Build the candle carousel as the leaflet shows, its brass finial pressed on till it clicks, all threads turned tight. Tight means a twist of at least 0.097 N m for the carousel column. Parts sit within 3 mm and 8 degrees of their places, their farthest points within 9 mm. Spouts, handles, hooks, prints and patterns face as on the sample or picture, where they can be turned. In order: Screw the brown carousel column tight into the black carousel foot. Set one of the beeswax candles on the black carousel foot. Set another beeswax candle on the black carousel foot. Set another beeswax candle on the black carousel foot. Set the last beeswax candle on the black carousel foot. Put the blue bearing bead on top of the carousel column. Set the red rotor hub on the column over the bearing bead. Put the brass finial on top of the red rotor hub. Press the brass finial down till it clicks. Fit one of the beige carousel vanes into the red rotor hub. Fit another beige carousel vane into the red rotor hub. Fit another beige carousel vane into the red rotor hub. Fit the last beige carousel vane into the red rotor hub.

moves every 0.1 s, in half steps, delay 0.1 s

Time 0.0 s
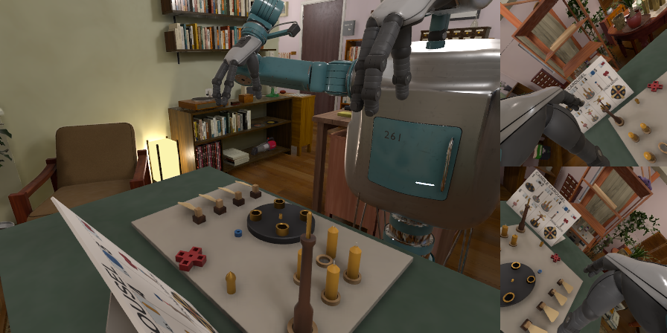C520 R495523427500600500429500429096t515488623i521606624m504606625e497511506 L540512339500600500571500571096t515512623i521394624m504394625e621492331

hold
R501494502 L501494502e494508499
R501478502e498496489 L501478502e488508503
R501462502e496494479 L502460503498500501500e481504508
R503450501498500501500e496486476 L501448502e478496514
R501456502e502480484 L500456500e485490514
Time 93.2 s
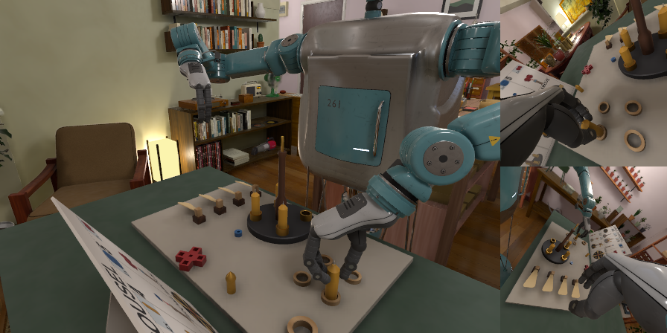C520 R469537444500600500530500405035t515522624i521572625m504572625e470512532 L531578341500600500600500496015t515471625i524442626m506440626e619499332

Lt501481495i499505498m500509497
Lt502479494i498506497m500510496
Lt502479493i498508497m500510496
L500494500t502479492i498510496m499512494
L500478500
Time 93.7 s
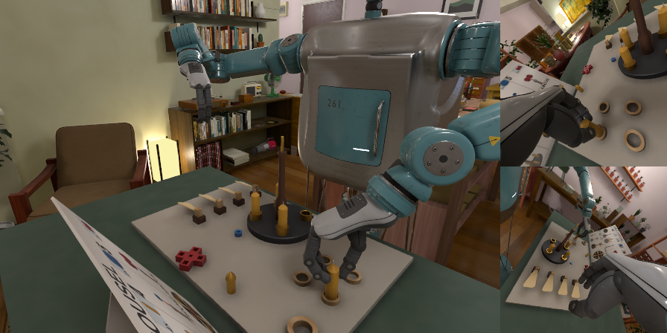C520 R469537444500600500530500405035t515522624i521572625m504572625e470512532 L531578340500600500600500496010t516467624i524442625m507442626e619499332

L499470506
L499472517500498500500
L500478533500488500500
L500480550500472500500
L498484570501456497500t502478492i498510496
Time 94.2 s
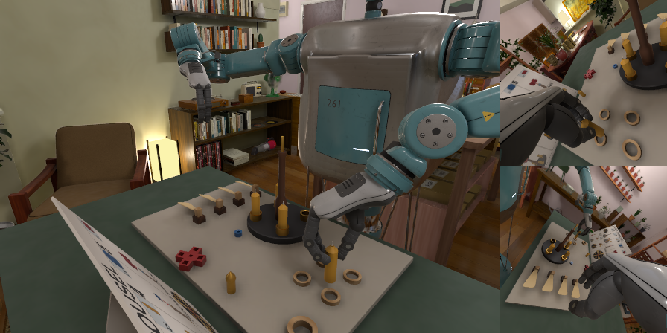C520 R469537444500600500530500405035t515522624i521572625m504572625e470512532 L531571347500600500600500506010t516467624i524442625m506442625e621497332

L496484589500442500500t502476490i497512495m500514493e456516498
L494484600500436500500t503473489i497513495m499515493e423516500
L496484603501436502500t503471488i497514495m499516492e394518510
L496488603501436502500e368520522
L498492602498438501500i497514494e352526540
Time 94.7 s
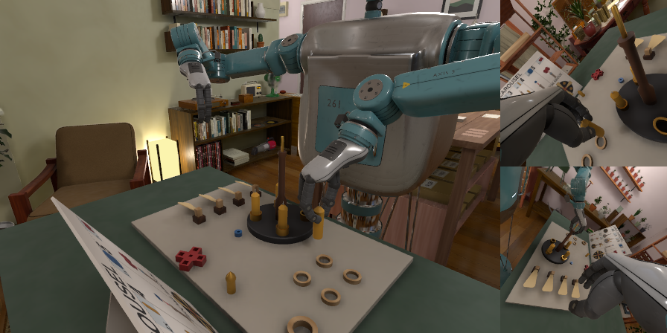C520 R469537444500600500530500405035t515522624i521572625m504572625e470512532 L530567373500600500582500557010t516467624i524442625m507442625e599502334

L498496599499440498500e349528558
L499498594500440500500e356510576
L501502574500448500500e384492574
L499504546499462498500e423482558
L500506522499478498500e460484534
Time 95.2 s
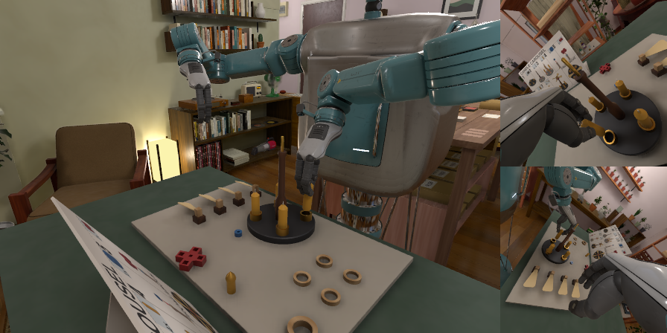C520 R468537444500600500530500405035t515522624i521572625m504572625e470512532 L530567395500600500546500589010t516467624i523442625m507442625e567503351

L500508507500490500500e482486517
L501510502t501477491i499510496m498513493e493492507
L500508500t501480493i499509497m499512494
Lm499512494
hold
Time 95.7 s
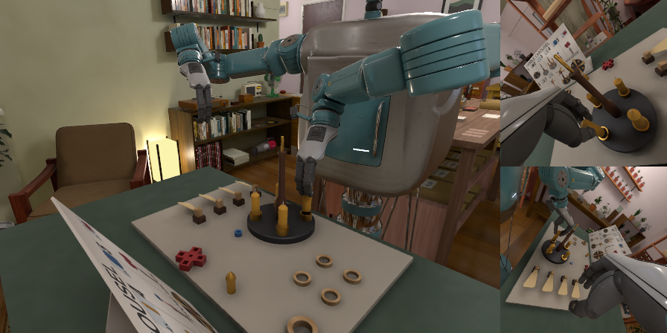C520 R468537444500600500530500405035t515522624i521572625m504572625e470512532 L531569396500600500542500591010t516467624i524442625m507442625e564501353

hold
L498508501
L498516501
L500518500
L500518500
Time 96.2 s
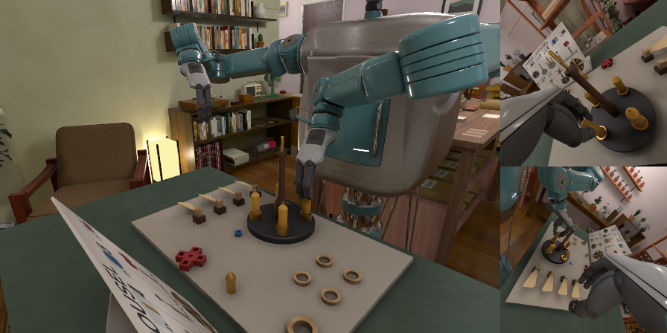C520 R468537444500600500530500405035t515522624i521572625m504572625e470512532 L530572396500600500542500591010t516467624i524442625m506442625e564503354

L502520499
L502522499
L502522499t502477491i498510496m499513493
L503520501t502474489i497512495m499514492
Lt502471487i497513494m500515492
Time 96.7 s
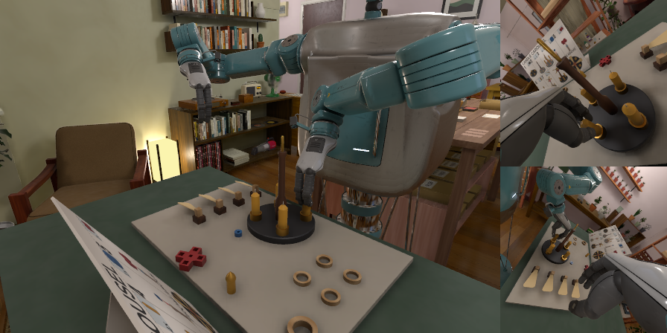C520 R469537444500600500530500405035t515522624i521572625m504572625e470512532 L530575396499600500543501590009t516467624i524443625m505443624e564506354

Lt503471487m500514493
L502516499
hold
Lt502478492i498510497m500511496
L502506499t501493498i499503499m501504499
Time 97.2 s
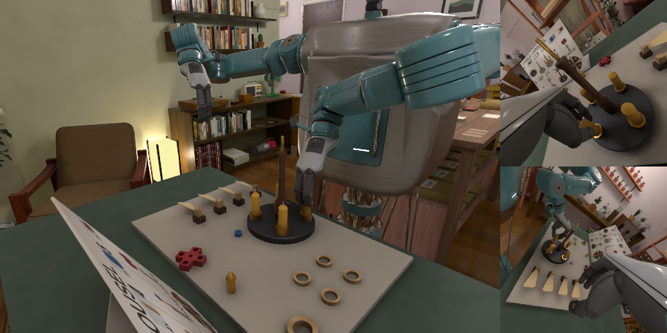C520 R469537444500600500530500405035t515522624i521572625m504572625e470512532 L530575396499600500543501590009t516466623i524442625m504442624e564506354

L502500499t500501500i500499500m501499500
L500498500t500502500m501499500
L500498500t500502500i500499500m500498500
Lt500502500i500498500m500498500
Lt500505500i500494500m500493500
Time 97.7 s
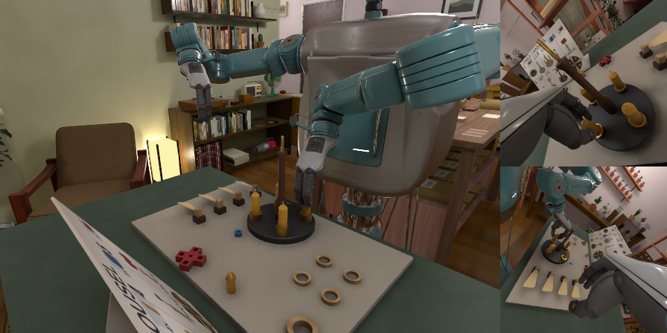C520 R469537444500600500530500405035t515522624i521572625m504572625e470512532 L530575396500600500543500590015t516470624i524440625m505440625e564506354

Lt500510500i500488500m501488500
L500498500t499508500
L500482500e500484500
L500466500e501474497
L500454500e502470496
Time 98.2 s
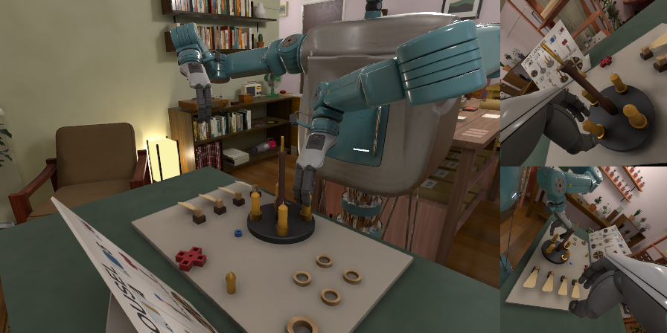C520 R469537444500600500530500405035t515522624i521572625m504572625e470512532 L530571396500600500543500591036t515479624i524428625m506428625e564503354

L499450498500504500500e507466493
L492446491500522500500
L485448484500540500500
L474454474500554500500
L460462469500564500500
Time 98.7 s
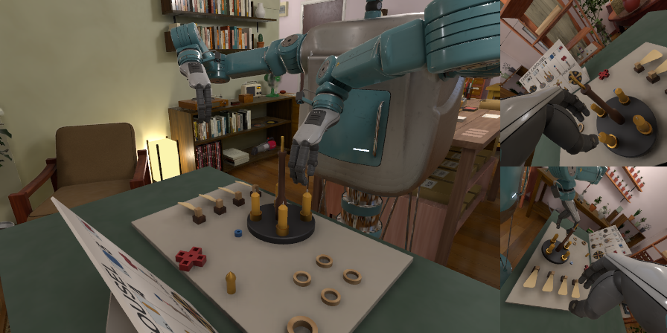C520 R469537444500600500530500405035t515522624i521572625m504572625e470512532 L527558393500600500564500577036t515479624i524428625m506428625e572492347

L453478469500568500500
L450494471500568500500e562488467
L446510473500568500500e548500475
L441524476500570500500e531510485
L441540484500570500500
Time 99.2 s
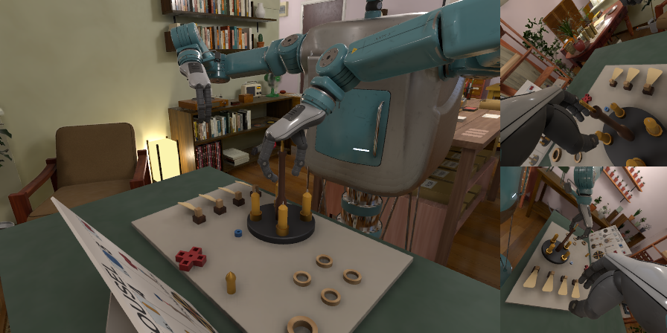C520 R469537444500600500530500405035t515522624i521572625m504572625e470512532 L513557386500600499597500524036t515479624i524428625m506428625e585489340

L440554489503570501500
L439568495502568499500
L442574500500568500500
L447572504501562502500
L454568504501554502500
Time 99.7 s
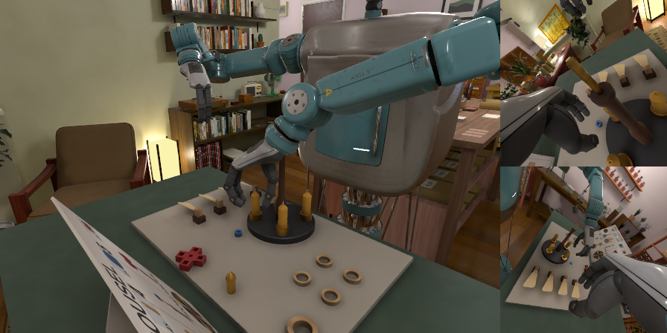C520 R468537444500600500530500405035t515522624i521572625m504572625e470512532 L498573385501600500593499463036t515479624i524428625m506428625e578497343

L466556506501546502500
L477540508499536503500
L487524506499526503500
L494512502500516500500
L498506501500510500500
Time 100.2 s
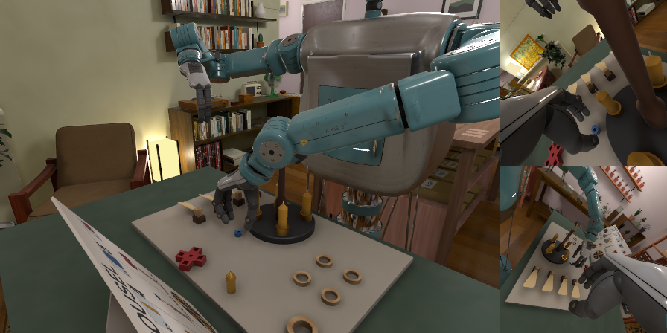C520 R469537444500600500530500405035t515522624i521572625m504572625e470512532 L492583386500600500578500438036t515479624i524428625m506428625e573510347

hold
hold
L500502500
L500514500500502500500
L500524500
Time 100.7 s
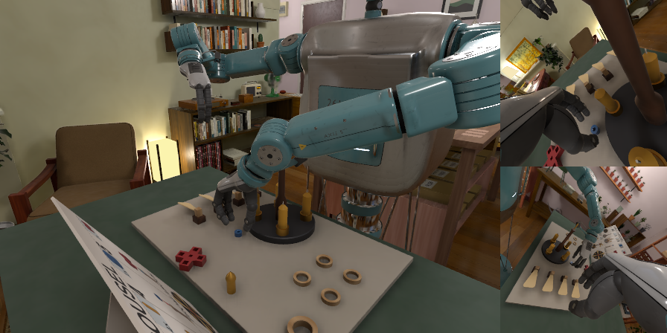C520 R469537444500600500530500405035t515522624i521572625m504572625e470512532 L492584386500600500577500436036t515479624i524428625m506428625e572512347

L500524500500502500500
L500516500
L500512500
hold
L500502500
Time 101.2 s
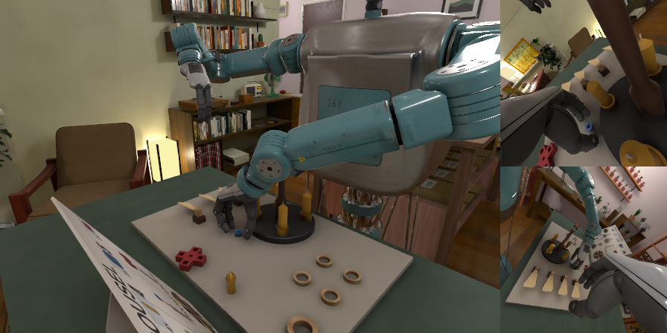C520 R469537444500600500530500405035t515522624i521572625m504572625e470512532 L492589386500600500576500435036t515479624i524428625m506428625e572515348

hold
Lt500499501
hold
Lt500498500i500502500m500502500
Lt500494500i500504500m500505500
hold
Li500504500m500505500
Lt500493499i500504500m500505500
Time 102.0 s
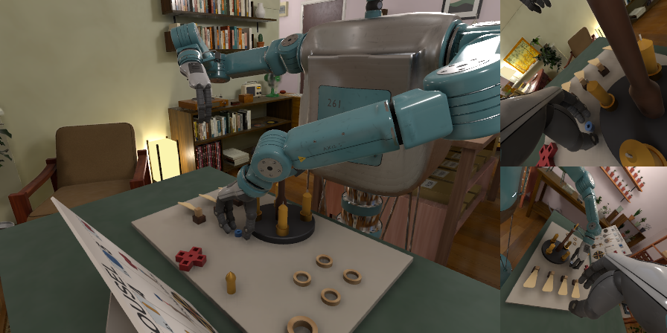C520 R469537444500600500530500405035t515522624i521572625m504572625e470512532 L492588386500600500576500435029t515477625i524432625m506433625e572514348

Li500504500m500505500
Lt500493499i500504500m500505500
L500502500500500500500t500495500i500504500m500505500
Lt500495500i500504500m500505500
Lt500494500i500504500m500505500
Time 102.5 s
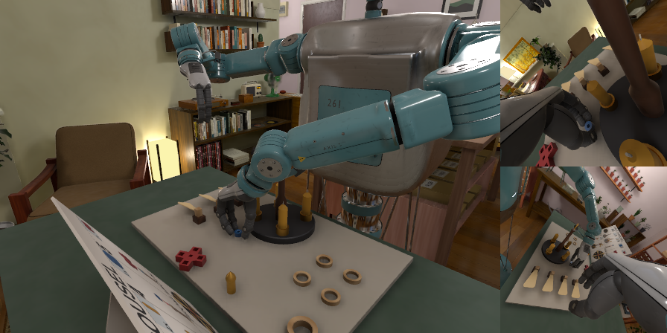C520 R469537444500600500530500405035t515522624i521572625m504572625e470512532 L492588386500600500576500435018t515472625i524438625m506441625e572514348

Lt500493499i500504500m500505500
Lt500492499i500504500m500505500
Lt500492499i500504500m500505500
Lt500498499i500505500m500500499
Lt500494499i499501500m500502499
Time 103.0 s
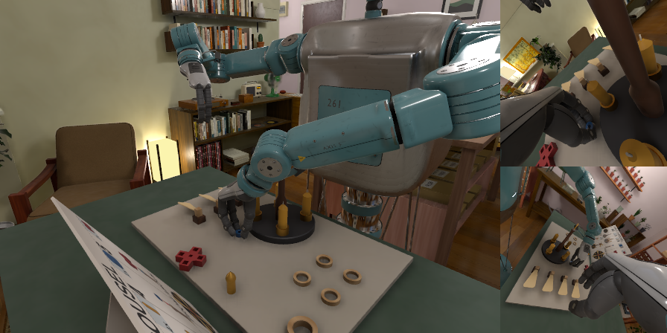C520 R469537444500600500530500405035t515522624i521572625m504572625e470512532 L492588386500600500576500435011t515470625i524443626m506446626e572514348

Lt500490497i499502499m500504498
Lt501485496i499503498m500506498
Lt501485496i499505498
L498500501i499506498m500506497
L498484501t501486496e498484497
